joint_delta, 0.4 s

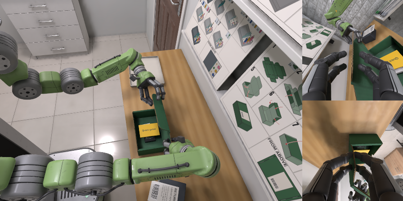R joints 6 48 29 22 89 -138 -127, 652 -113 149, -13 57 -81, -99 -8 10, 0, tips 18 -5 146, 18 8 146, -18 6 146, -18 -6 146. L joints 13 4 56 44 110 -108 -5, 626 78 216, 30 -92 -24, -61 0 -79, 29, tips 18 23 146, 18 -22 146, -18 -23 146, -18 22 146. Torso joints 631. Base. Camera 489 -375 862, 14 57 -81, 98 -19 4

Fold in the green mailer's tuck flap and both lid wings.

R500500501500501499501500t500525484i500464474m500464474r500533478 L544500524490543429556501t500500500i500500500m500500500r500500500 B500500500
